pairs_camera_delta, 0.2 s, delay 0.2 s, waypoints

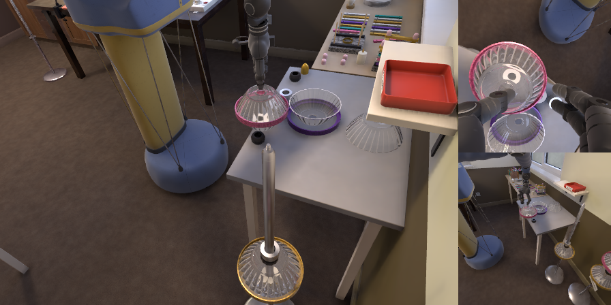R 113 -277 1066, 12 59 80, 6 -81 58, 63, tips 0 -45 177, 15 40 178, -15 41 178. Base. Camera 1500, -10 -69 -71

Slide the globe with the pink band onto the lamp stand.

position x=-1 y=-3 z=-3 rotation rx=-0.4 ry=-0.1 rz=+0.1 grip=-2 thumb thumb_x=+0 thumb_y=+1 thumb_z=+0 index index_x=+0 index_y=+2 index_z=+0 middle middle_x=+0 middle_y=+2 middle_z=+0 | base forward=+0 left=+0 turn_left=+0.0
